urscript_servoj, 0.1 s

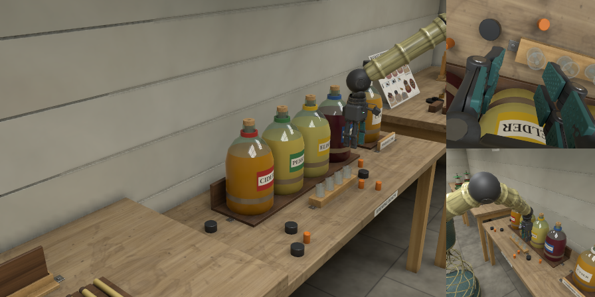R joints 134 44 28 109 -66 -56 37, 701 -328 169, 0 0 -100, -7 100 0, 47. Torso joints 562. Base. Camera -131 1107 770, 69 -63 -36, -68 -73 -3
servoj([2.3346, 0.7663, 0.4863, 1.9047, -1.1560, -0.9843, 0.6473])
rq_move(148)
set_torso([0.562])
set_base([0.000, 0.000, 0.0000])

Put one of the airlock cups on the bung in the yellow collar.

servoj([2.2726, 0.7344, 0.4906, 1.9078, -1.1822, -0.9196, 0.6729])
set_base([0.000, 0.000, 0.0004])
